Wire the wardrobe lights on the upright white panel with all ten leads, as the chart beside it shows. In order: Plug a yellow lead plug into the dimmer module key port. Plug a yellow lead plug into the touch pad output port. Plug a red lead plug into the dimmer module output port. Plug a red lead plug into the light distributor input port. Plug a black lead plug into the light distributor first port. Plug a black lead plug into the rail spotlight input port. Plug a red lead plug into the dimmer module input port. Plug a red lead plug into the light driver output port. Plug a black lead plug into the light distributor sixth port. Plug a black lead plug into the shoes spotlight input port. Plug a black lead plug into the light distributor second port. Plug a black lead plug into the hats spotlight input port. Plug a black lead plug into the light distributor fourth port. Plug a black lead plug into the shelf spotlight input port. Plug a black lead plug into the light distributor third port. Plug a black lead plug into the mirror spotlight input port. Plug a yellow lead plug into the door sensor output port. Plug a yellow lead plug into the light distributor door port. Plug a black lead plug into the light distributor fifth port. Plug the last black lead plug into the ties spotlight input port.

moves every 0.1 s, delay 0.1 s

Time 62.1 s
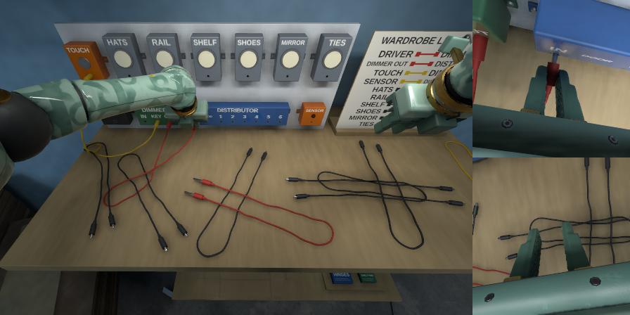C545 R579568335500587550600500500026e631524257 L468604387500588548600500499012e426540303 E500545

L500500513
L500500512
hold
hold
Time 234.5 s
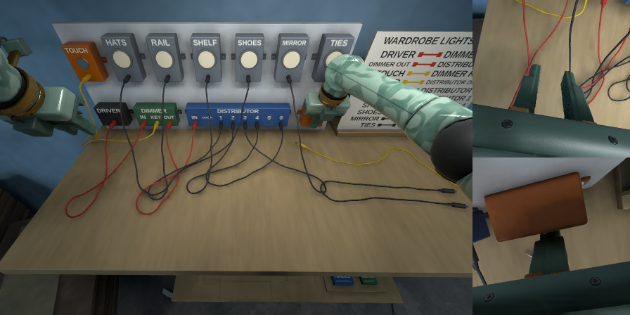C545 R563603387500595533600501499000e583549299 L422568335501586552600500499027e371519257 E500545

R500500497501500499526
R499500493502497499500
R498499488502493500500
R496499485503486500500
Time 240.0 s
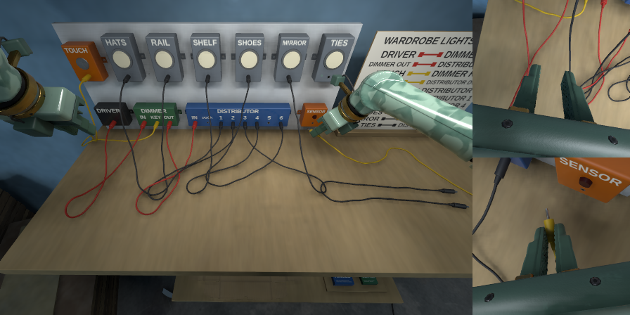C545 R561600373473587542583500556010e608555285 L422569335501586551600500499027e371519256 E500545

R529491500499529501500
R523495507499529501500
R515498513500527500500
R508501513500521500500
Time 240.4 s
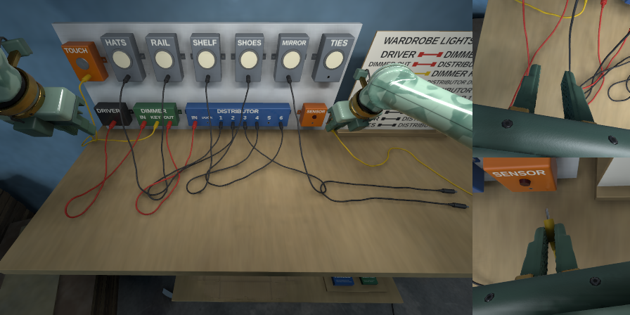C545 R572597375491587549599501517010e612552283 L422569335500586551600500499027e370519256 E500545

R503501509500515500500
hold
hold
hold
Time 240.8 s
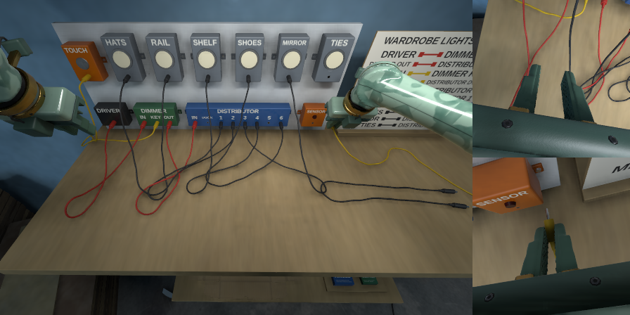C545 R574597378500586550600500499010e608551286 L422569335501586551600500499027e371519256 E500545

R501500500500500500500
hold
hold
R499499499
R492503500
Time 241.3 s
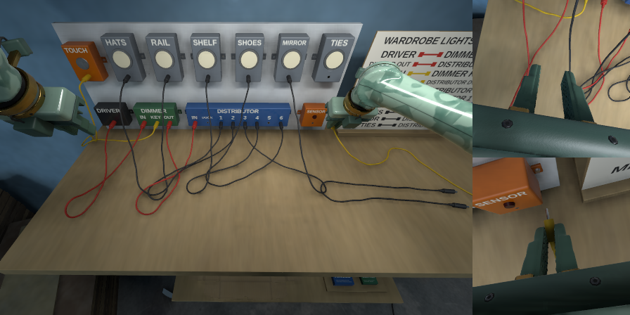C545 R574597378500586550600500499010e608551286 L422569335501586551600500499027e371519256 E500545

R480510501501500500500e491502506
R473515503502501500500
R474514505503501500500
R482510504502500500500
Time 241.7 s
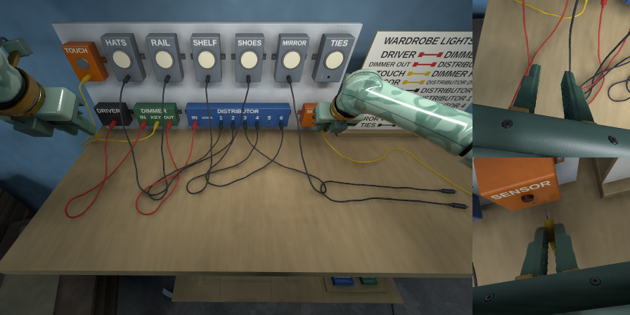C545 R566602379501586552600500498010e605552288 L422569335501586551600500499027e371519256 E500545

R492504502
hold
hold
hold
R502498499
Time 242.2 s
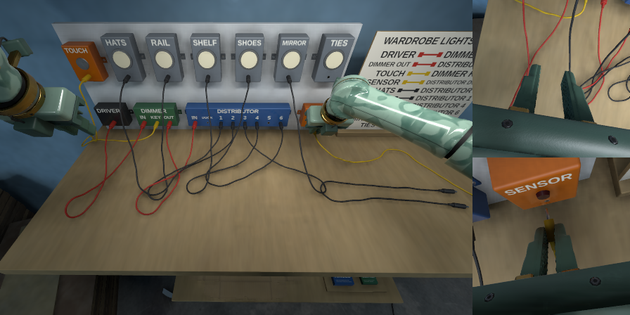C545 R562604380501585553600500498010e601554290 L422569335501586551600500499027e371519256 E500545

R503496500
R503497502501499500500
R501498504
R501499505500500500500
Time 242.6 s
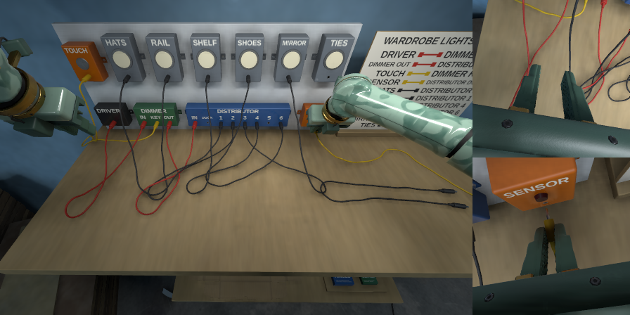C545 R563603380501585553600500499010e602554290 L422569335501586551600500499027e371519256 E500545

R500499505
R500500506
R500500507
R500500508
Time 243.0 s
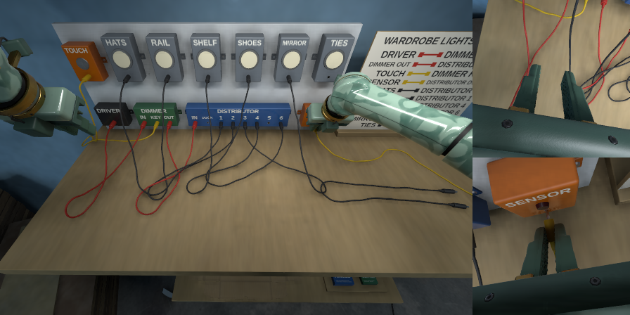C545 R563603383501585553600500499010e600554291 L422569335501586551600500499027e371519256 E500545

R501500510
R501500510
R501500511
hold
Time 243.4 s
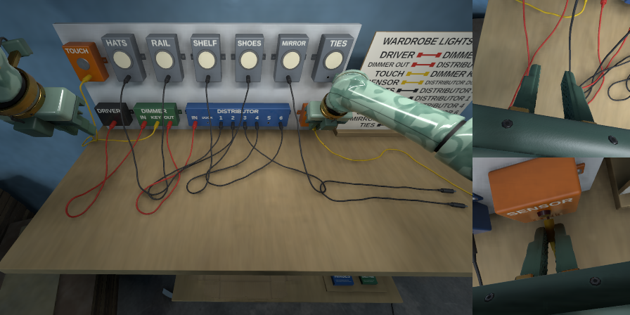C545 R563603385500585552600500499010e597554293 L422569335501586552600500499027e371519257 E500545

R501500506
hold
hold
E497500
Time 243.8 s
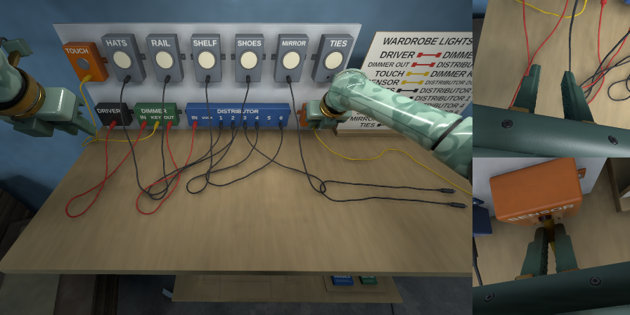C545 R563603386500586552600500499010e596554294 L422569335501586552600500499027e371519257 E500545

E481500
E455500
E430500
E424500
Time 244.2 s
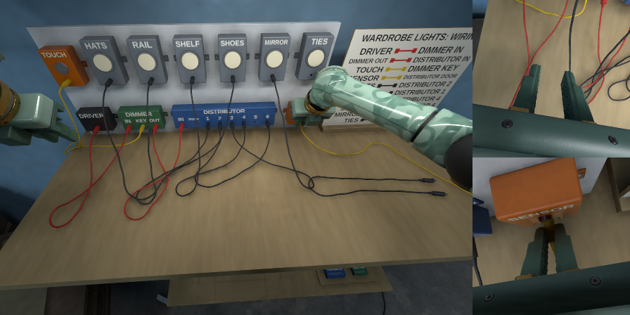C545 R547603392495586552600500509010e589554303 L411569327495586551600500509027e368519244 E494545

E441500
hold
hold
hold
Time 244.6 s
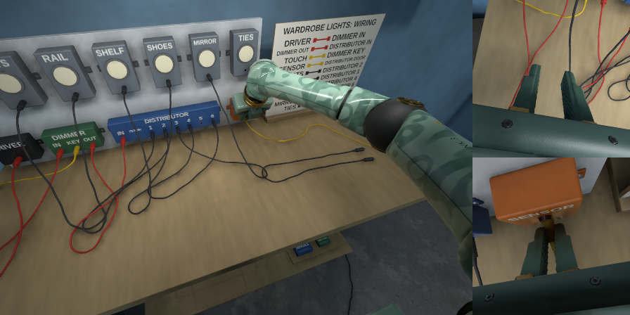C545 R506603398483586549595500533010e569554322 L390569303483586549595500533027e368519212 E481545

hold
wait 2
R499500503
R500499500502500501514
hold
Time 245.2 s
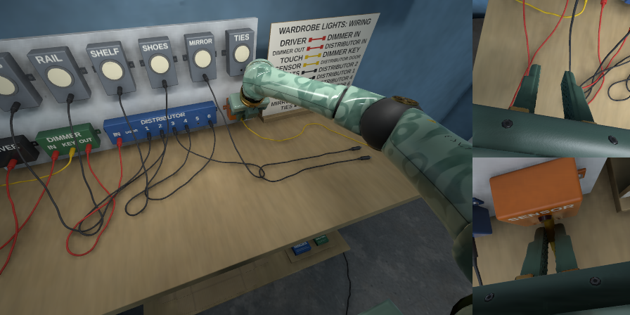C545 R505603398483585549594500533010e568554322 L389569302483586549594500533027e368519210 E480545

hold
hold
R501498498
R502493496
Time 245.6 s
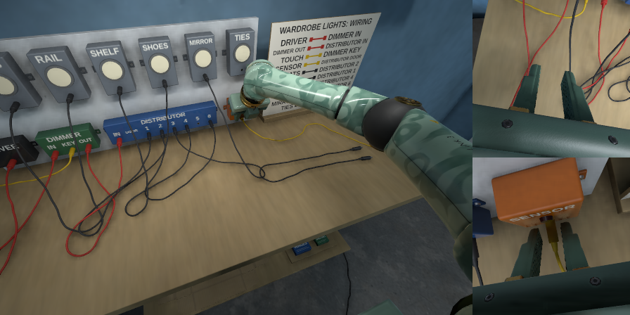C545 R505603398482585550594500534024e569554322 L390569302483586549594500533027e368519210 E480545

R504486491
R509478479
R514473467
R522471459
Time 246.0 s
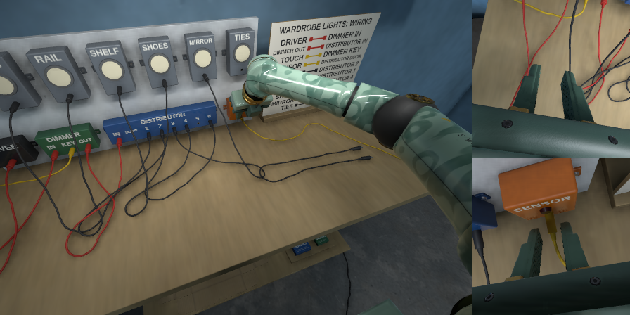C545 R506599395482584550594500533024e575552321 L390569302483586548594500533027e368519210 E480545

R528471456e544482487
R533470456
R537470459498500499500
R539469462
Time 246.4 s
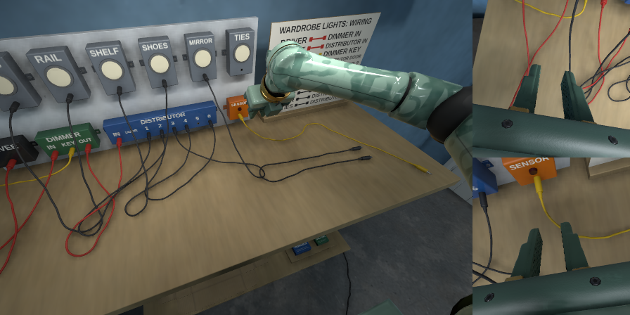C545 R516587378482584551594500533024e593545315 L390569302483586549594500533027e368519210 E480545

R538470464498501499500
R534473468
R528477474498500500500
R520485482
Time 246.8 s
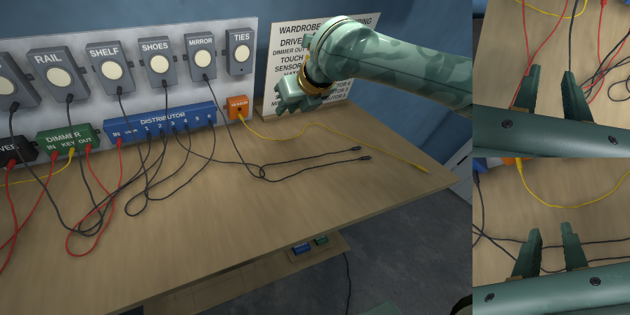C545 R533573361483585550595500532024e609539305 L390569302483586549594500533027e368519210 E480545

R513491489
R506495494
hold
hold
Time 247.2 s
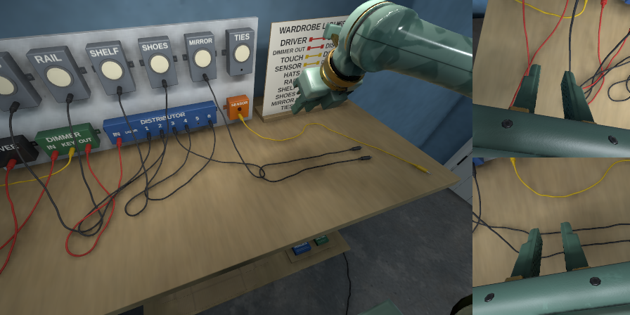C545 R539568355482585549594500533024e614537300 L390569302483586549594500533027e368519210 E480545

hold
B500496500
B499486499
B498475499
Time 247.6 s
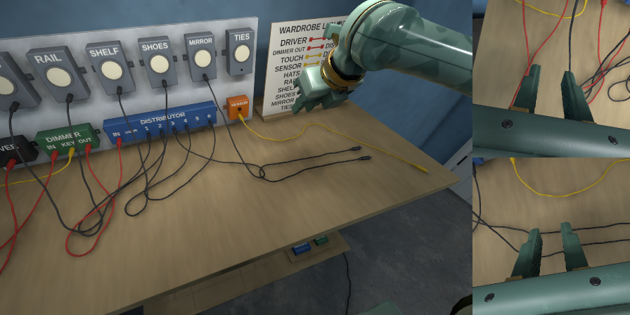C545 R539568355483585549594500533024e615537300 L390569302483586549594500533027e369519210 E480545

B497468499
B497468499
B498477500
hold
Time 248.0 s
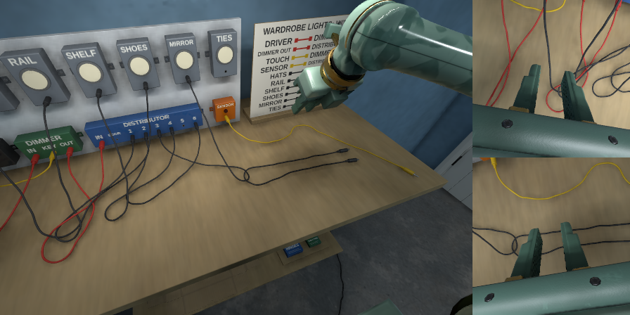C545 R539568355483586549594501533024e613537300 L389568302483586548594500533027e367519210 E480545

hold
hold
hold
hold
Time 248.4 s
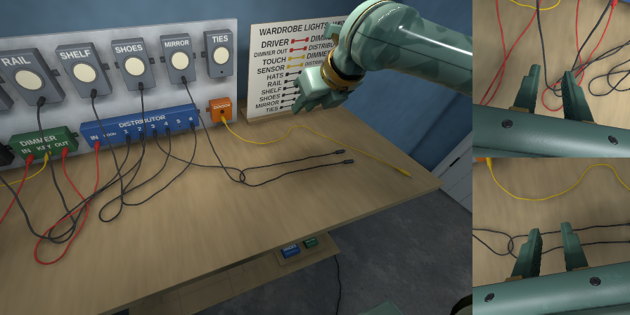C545 R539568355483586549594500533024e615537300 L390569302483586549594500533027e369519210 E480545

hold
hold
R503500499500495500522
R509502500500488500500
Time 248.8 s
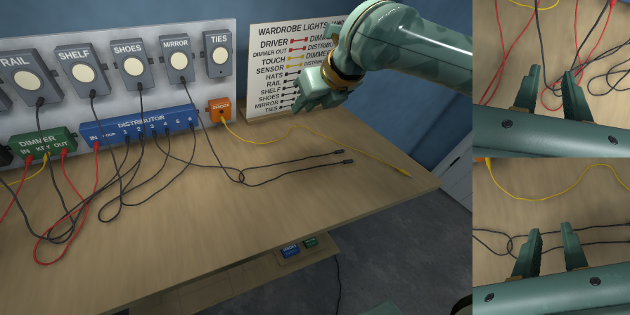C545 R539568355483586549594500533024e614537300 L390569302483586549594500533027e368519210 E480545

R517505501501479500500
R522508503501472499500
R525509508501468499500
R525510514501467499500
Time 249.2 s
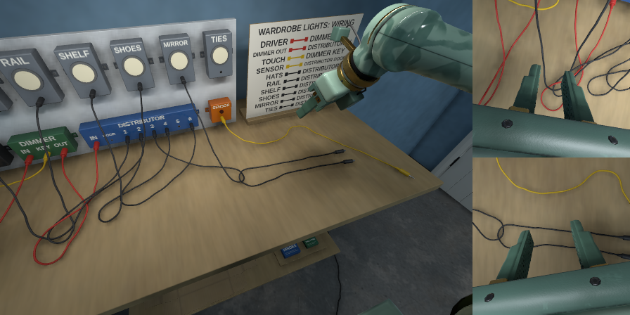C545 R545571356470586542582500558046e620538293 L390569302483586549594500533027e368519210 E480545

R526511515500467499500
R529512511499467497500
R532512503499467493500
R535513495498467490500
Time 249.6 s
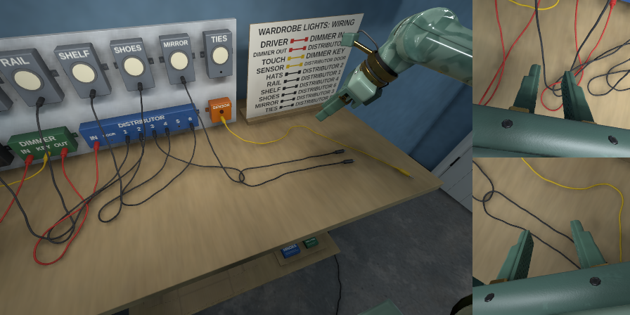C545 R556575361455587522545501589046e622540290 L390569302483586549594500533027e368519210 E480545

R538513490498467487500
R540513488499467486500
R541512488501467486500
R542512488502467486500
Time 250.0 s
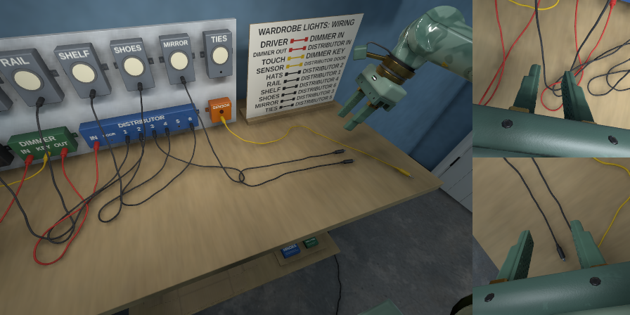C545 R572581358464593499498500600046e621541292 L390569302483586549594500533027e368519210 E480545

R541512490503466489500
R540512493503466492500
R539512495502467495500
R538512497501467497500
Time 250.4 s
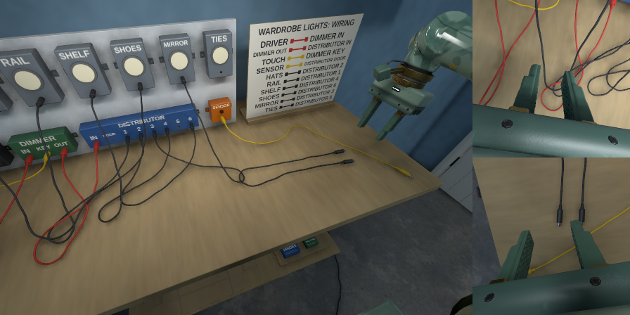C545 R589586354480597489451500587046e621541291 L390569302483586549594500533027e368519210 E480545

R536513498501467498500
R535514498501467499500
R534517498500467499500
R531521497498466500500
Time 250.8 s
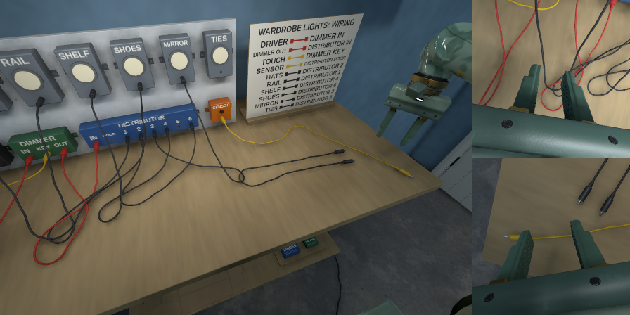C545 R604591353488598482416500554046e621542291 L390569302483586549594500533027e368519210 E480545

R527525495493466501500e490508513
R523527493487467501500e483509519
R517526492484467500500
R512523492484469499500
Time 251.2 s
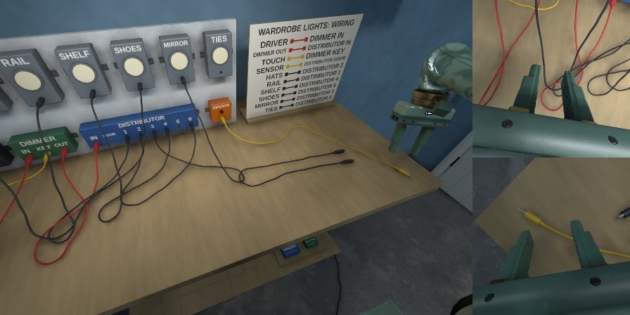C545 R616601351497595468400500509046e617546296 L389569302483586549594500533027e368519210 E480545

R507516494488475498500
R504509497492483497500
R501504498496491498500
hold
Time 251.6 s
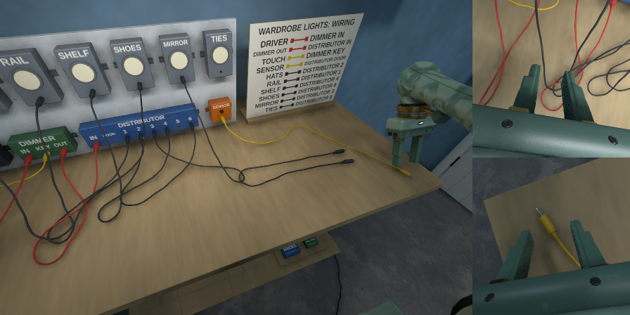C545 R620608349513587453404499472046e610551303 L390568302483586549594500533027e368519210 E480545

hold
hold
R500500500500495500480
R500502500500486499500
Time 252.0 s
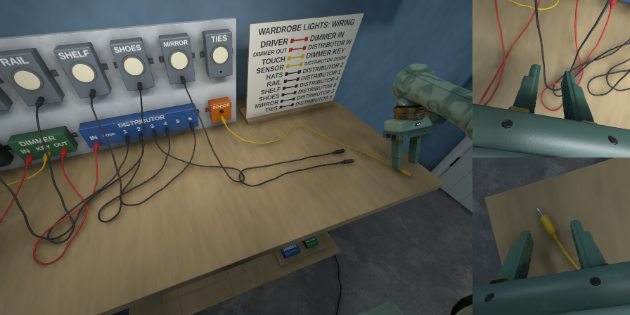C545 R620609349515587452405500469046e610551303 L390568302483586549594500533027e368519210 E480545

R500504499501479499500
R500504499501476500500
R501504499500481500500
R502504499500490500500
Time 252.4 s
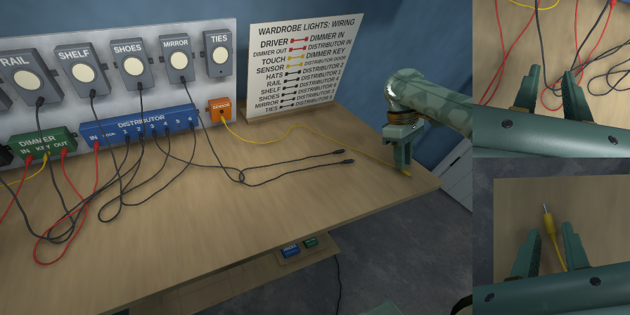C545 R620610349529587459418500442026e613552300 L390568302483586549594500533027e368519210 E480545

R503505499
R504504499
R503504498
R502505497
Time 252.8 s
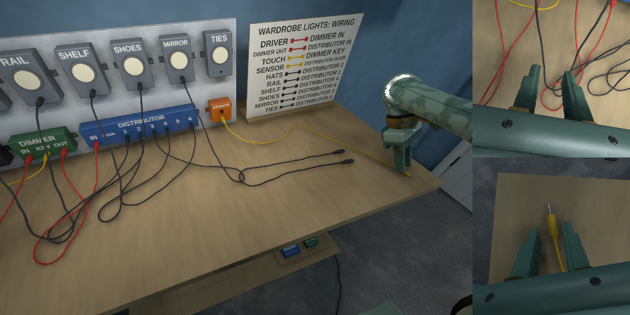C545 R621612348531587461421500438026e614553299 L390568302483586548594500533027e368519210 E480545

R501505497
R501504497
R501503495
R501502494
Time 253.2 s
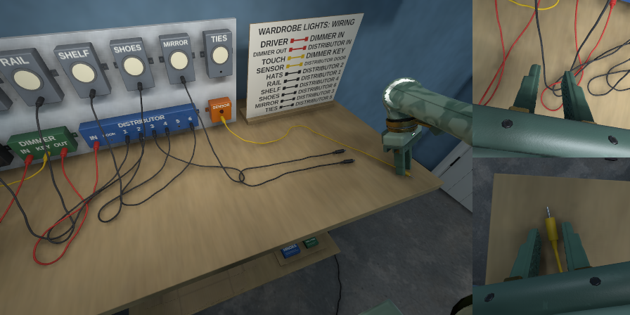C545 R622614347531587461421500438026e614553298 L390568302483586548594500533027e368519210 E480545

R501502494
R502504494
R501500501
hold
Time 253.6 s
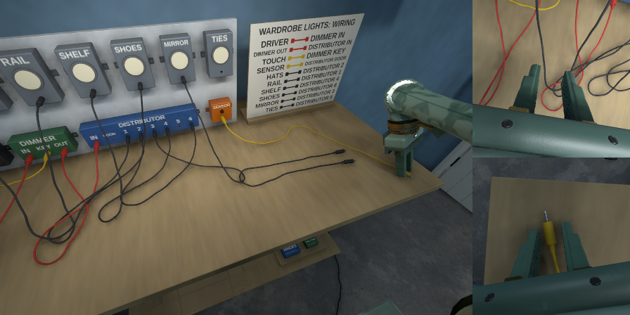C545 R622615346530587461421500439026e616553296 L390569302483586548594500533027e369519210 E480545

hold
hold
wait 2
R500500500500500500474
hold
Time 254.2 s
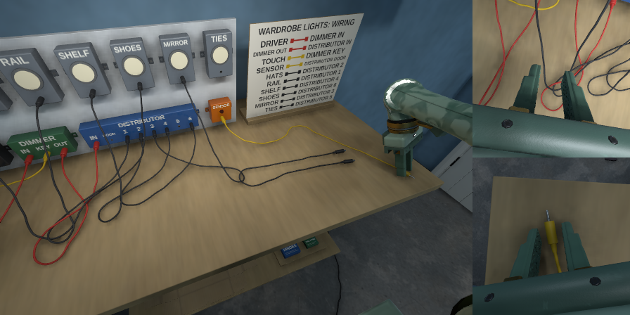C545 R622615346531587461421500439026e615553297 L390568302483586549594500533027e368519210 E480545

R501500500
hold
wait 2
R499494499
R497488499
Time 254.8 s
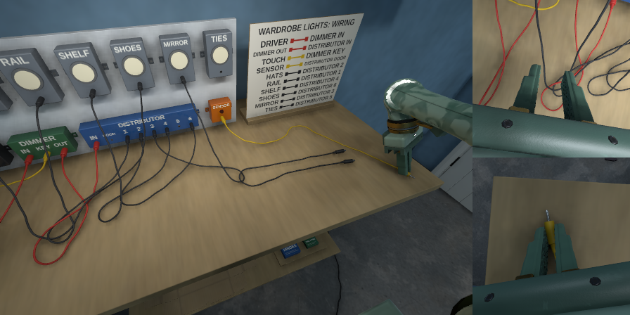C545 R622615346531587461421500439010e615553297 L390568302483586549594500533027e368519210 E480545

R489479497501502500500
R479473495502505501500
R468473494505513504500
R459478494508522506500
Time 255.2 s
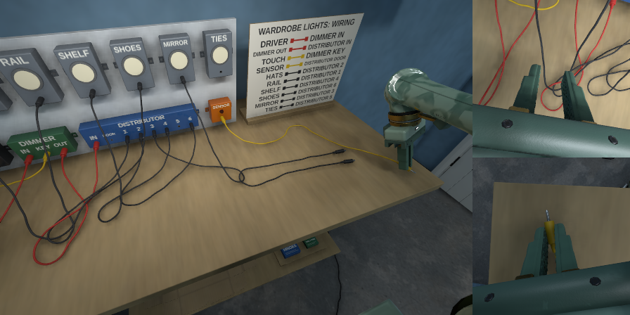C545 R617607345529588462419501441010e617549296 L390568302483586548594500533027e368519210 E480545

R453483495512528507500
R450486496514532507500
R450489495514533505500
R451491494511533503500
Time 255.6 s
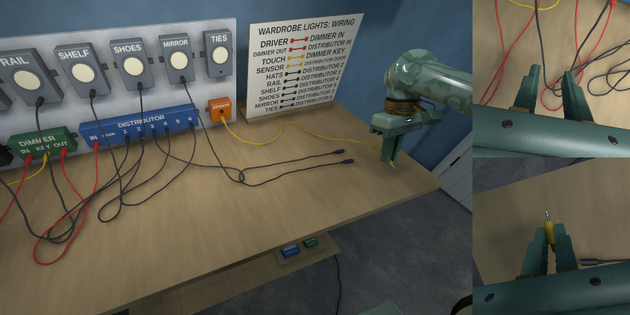C545 R599599343510595471403502474010e620545292 L390568302483586548594500533027e368519210 E480545

R452492491506534502500
R451493489502534502500
R452494486500534502500
R453494485500533501500
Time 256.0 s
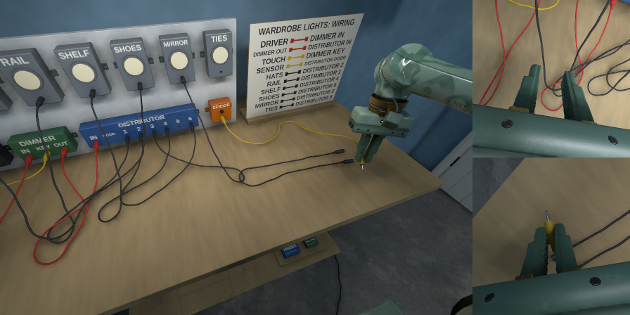C545 R579596340496598480403501523010e622543291 L390568302483586548594500533027e368519210 E480545

R453494485499533501500
R453494486499533502500
R453494487499534502500
R453494487499534502500e489497513
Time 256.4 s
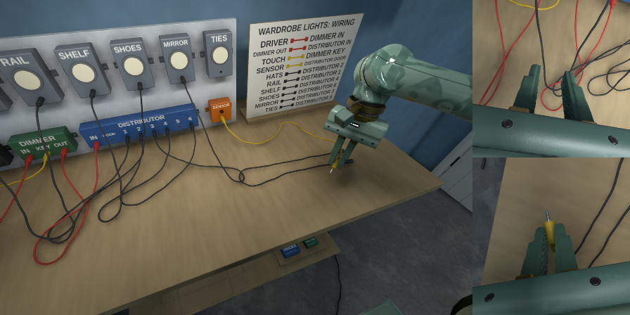C545 R559594334487598485424500565010e620544293 L390568302483586548594500533027e368519210 E480545

R452494488498533503500e488499514
R452494490498533505500e487502514
R451494490497533509500e488503512
R451494490498533512500
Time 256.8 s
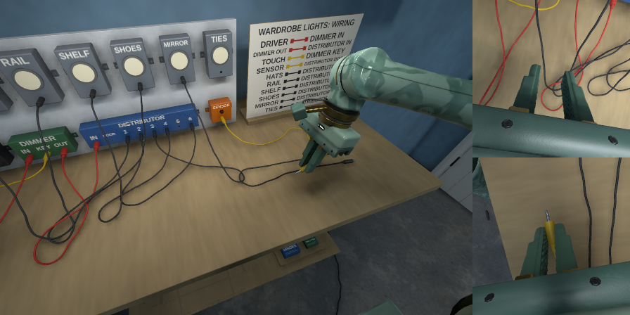C545 R539592329479597492464500593010e615544299 L390569302483586549594500533027e368519210 E480545

R451493490499532513500
R451493491500532513500
R451493492501533514500
R451493492502533513500
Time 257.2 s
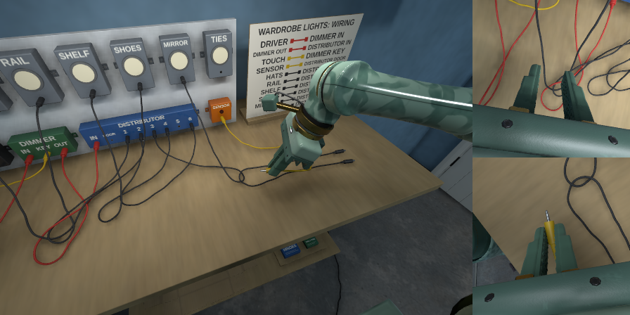C545 R519590326463593505511499599010e609546304 L390569302483586548594500533027e368519210 E480545

R453494491502533509500
R454494491501533504500
R455495491500533502500
R458496491500533501500
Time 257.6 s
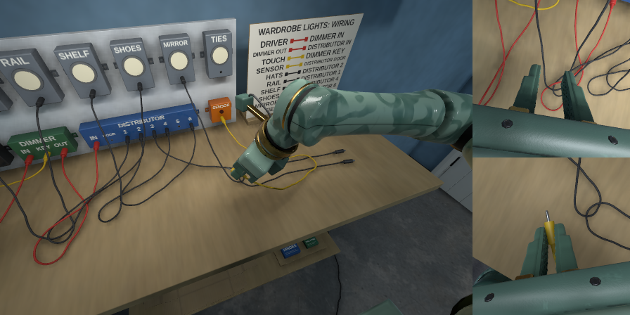C545 R499588323460587528557500582010e593547315 L390569302483586548594500533027e368519210 E480545

R464497491499533500500
R471497492499531500500
R480497494499525500500
R489498497500517500500
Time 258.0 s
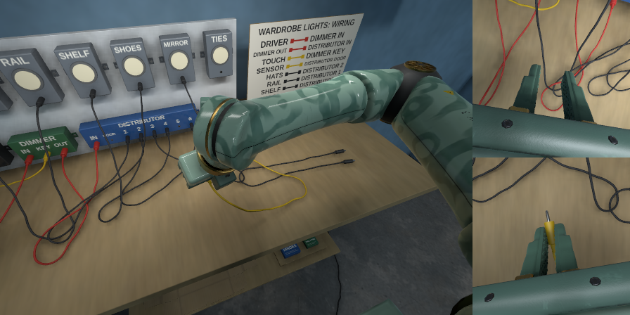C545 R484586320477587544588499548010e564539324 L390569302483586548594500534027e368519210 E480545

R496499498500509501500
hold
hold
hold
